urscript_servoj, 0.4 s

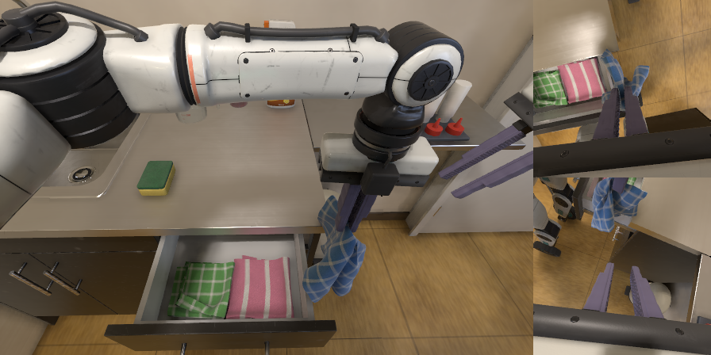R joints 71 75 -56 98 113 -90 101, 439 -325 1062, 7 50 -86, 97 18 18, 28. L joints 101 -11 -92 75 101 -89 -98, 385 -135 1021, 0 0 -100, -7 -100 0, 9. Torso joints 401. Base. Head 0 46. Camera 151 0 1371, 70 0 -72, 0 -100 0
servoj([1.2305, 1.3105, -0.9714, 1.7024, 1.9778, -1.5765, 1.7663]) # right
rq_move(199) # right
servoj([1.7583, -0.1903, -1.6009, 1.3159, 1.7696, -1.5569, -1.7082]) # left
rq_move(237) # left
set_torso([0.401])
set_base([0.000, 0.000, 0.0000])
set_head([0.0008, 0.8007])

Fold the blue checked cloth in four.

servoj([1.7366, -0.2344, -1.6127, 1.3191, 1.7517, -1.5344, -1.6639]) # left
rq_move(243) # left
set_head([0.0008, 0.7992])
